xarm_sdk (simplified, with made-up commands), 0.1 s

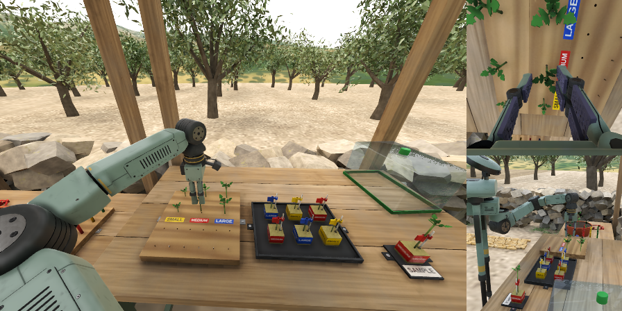R 701 -73 85, 0 0 -100, -95 32 0, 37. Base. Camera 242 -32 478, 83 -32 -46, -35 -94 0
arm.set_servo_cartesian([700.6, -72.6, 85.0, -179.8, 0.0, -108.9])
arm.set_gripper_position(262)
base.move(0.0, 0.0, 0.0)

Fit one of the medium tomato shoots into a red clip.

arm.set_servo_cartesian([700.6, -72.6, 94.0, -179.8, -0.1, -108.9])
base.move(-0.1, 0.3, 0.0)
